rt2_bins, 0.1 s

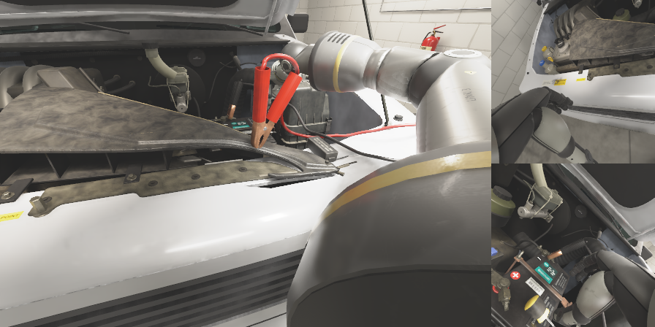R 640 -732 943, 21 -16 -96, 74 -62 27, 54, tips 13 7 105, 18 72 106, 3 73 105, -10 73 102, -23 73 92. L 491 -74 1168, -17 0 -99, -99 0 17, 81, tips 13 10 103, 18 -89 104, 3 -89 105, -11 -90 102, -24 -88 86. Camera 335 -78 1167, 41 -73 -54, -87 -49 0

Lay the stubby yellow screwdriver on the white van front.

0 131 126 122 128 128 128 85 128 128 128 128 128 128 128 128 128 128 128 128 128 128 128 128 128 128 128 128 128 0 128 128 128 128 128 128 128 128 128 128 128 128 128 128 128
